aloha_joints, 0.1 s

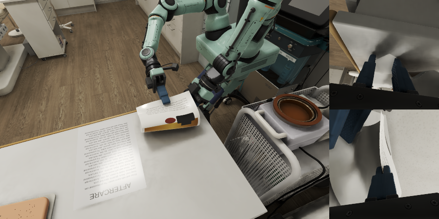R joints -13 76 36 61 32 28 -17, 419 340 867, -1 96 -29, 0 29 96, 2. L joints 33 15 2 134 -30 -21 -8, 339 341 799, 63 0 -77, 2 100 1, 34. Torso joints 283. Camera 553 759 1308, -20 -64 -74, -95 33 -3
[0.575, 0.263, 0.035, 2.338, -0.519, -0.370, -0.147, 0.36, -0.230, 1.333, 0.629, 1.071, 0.556, 0.492, -0.296, 0.02, 0.283]

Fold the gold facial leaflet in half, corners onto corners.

[0.557, 0.275, 0.016, 2.337, -0.478, -0.363, -0.165, 0.37, -0.236, 1.334, 0.627, 1.063, 0.556, 0.494, -0.291, 0.00, 0.283]
